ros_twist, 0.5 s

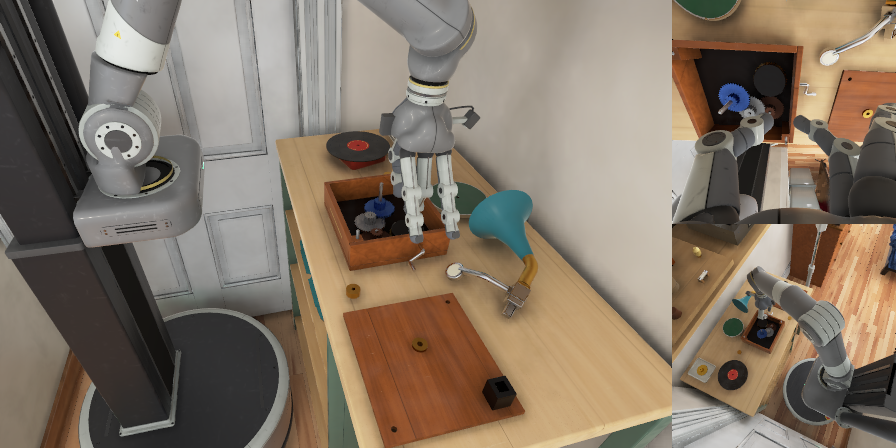R 535 -182 141, -6 0 -100, 2 -100 0, 27, tips 0 -27 175, 30 121 161, 0 23 178, -30 121 161. Base. Camera 282 -742 550, 17 77 -62, 98 -21 1

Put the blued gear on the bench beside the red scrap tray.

twist: {linear: {x: -0.012, y: 0.122, z: 0.001}, angular: {x: 0.02, y: -0.07, z: 0.00}}
gripper: {position: 0.030}
thumb: {thumb_x: 0.000, thumb_y: 0.000, thumb_z: 0.000}
index: {index_x: 0.000, index_y: -0.001, index_z: 0.000}
middle: {middle_x: 0.000, middle_y: 0.000, middle_z: 0.000}
ring: {ring_x: 0.000, ring_y: 0.005, ring_z: -0.004}
cmd_vel: {linear: {x: 0.000, y: 0.000}, angular: {z: 0.000}}
